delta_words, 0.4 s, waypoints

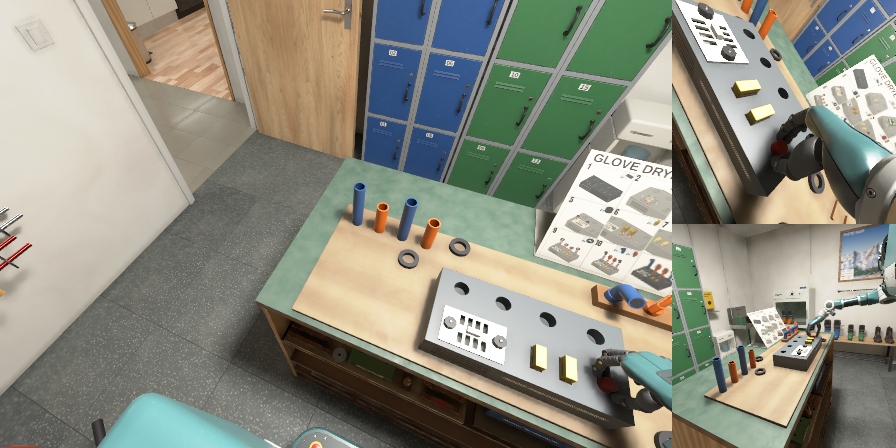R 511 633 115, 5 100 5, -14 -4 99, 27, tips 15 26 124, 24 68 126, 7 68 126, -10 40 65, -22 39 57. Base. Camera 733, 0 79 62, 100 0 0

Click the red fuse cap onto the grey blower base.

R up 3 away 1 tipnear 3 tipleft 2 close 4t500503500i500497500m500497500r500500501l501500502 B500500500
